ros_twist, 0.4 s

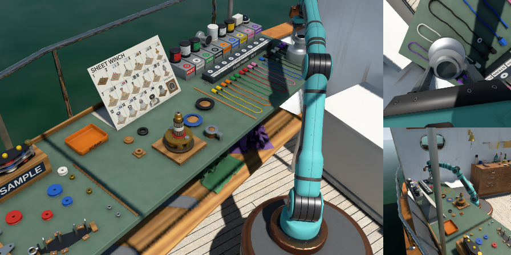R 739 -593 131, 0 0 -100, 44 90 0, 72. Base. Camera -597 1037 1168, 64 -43 -64, -56 -83 0

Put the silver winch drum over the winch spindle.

twist: {linear: {x: 0.000, y: -0.002, z: 0.000}, angular: {x: 0.00, y: 0.00, z: 0.00}}
gripper: {position: 0.045}
cmd_vel: {linear: {x: 0.000, y: 0.000}, angular: {z: 0.000}}
